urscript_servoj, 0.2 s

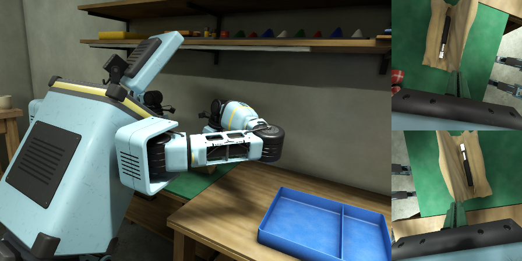R joints 129 51 -84 112 107 -84 -32, 473 -180 135, -2 29 -96, 100 7 0, 3. L joints 120 31 -73 113 96 -88 -4, 453 51 136, 1 -30 -96, -100 -7 1, 2. Torso joints 322. Base. Camera -428 -712 513, 81 53 -27, 56 -83 5
servoj([2.2546, 0.8967, -1.4686, 1.9562, 1.8698, -1.4681, -0.5623]) # right
rq_move(249) # right
servoj([2.0972, 0.5474, -1.2718, 1.9643, 1.6788, -1.5416, -0.0765]) # left
rq_move(249) # left
set_torso([0.322])
set_base([0.000, 0.000, 0.0000])

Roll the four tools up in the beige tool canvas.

servoj([2.2483, 0.8520, -1.4621, 1.8411, 1.8990, -1.4856, -0.6255]) # right
servoj([2.0993, 0.5423, -1.2656, 1.8688, 1.7022, -1.5421, -0.1609]) # left
rq_move(252) # left
set_torso([0.324])
set_base([0.000, 0.000, 0.0001])
